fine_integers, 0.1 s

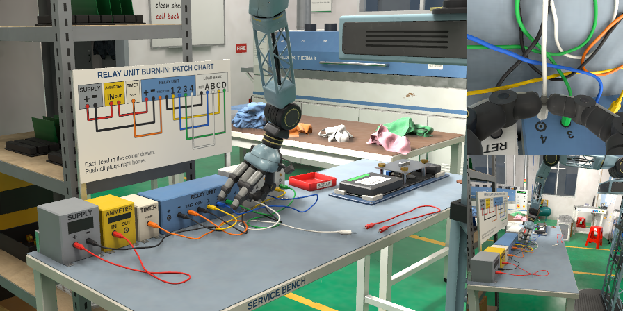R 754 -26 55, 22 26 -94, -15 96 23, 4, tips 0 -16 158, 30 99 175, 0 12 161, -30 94 176. Base. Camera -629 1091 571, 78 -59 -21, -61 -79 -1
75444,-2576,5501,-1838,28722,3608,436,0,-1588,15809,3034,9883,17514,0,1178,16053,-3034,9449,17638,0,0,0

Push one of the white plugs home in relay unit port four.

75592,-2494,4869,-1766,28670,3620,58,0,-440,15056,3034,9866,17524,0,-620,14955,-3034,9444,17643,5,0,-1
